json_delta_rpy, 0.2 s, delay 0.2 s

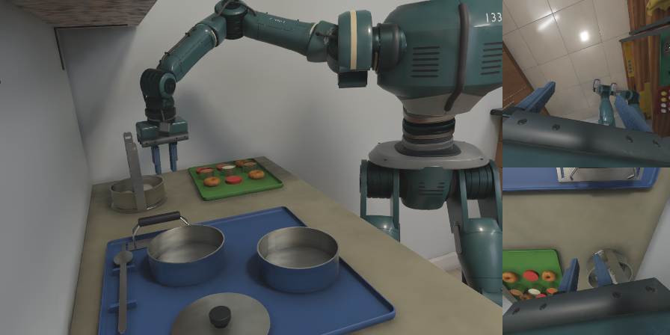R 217 -663 126, -14 -12 -98, 66 -75 0, 28. L 380 373 241, 0 0 -100, 0 -100 0, 110. Base. Camera 1015 -265 388, -93 -21 -30, -20 98 -7

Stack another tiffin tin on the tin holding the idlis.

{"right": {"position": {"x": 38.0, "y": 29.2, "z": -8.0}, "rotation": {"roll": 1.9, "pitch": -1.4, "yaw": 11.9}}}
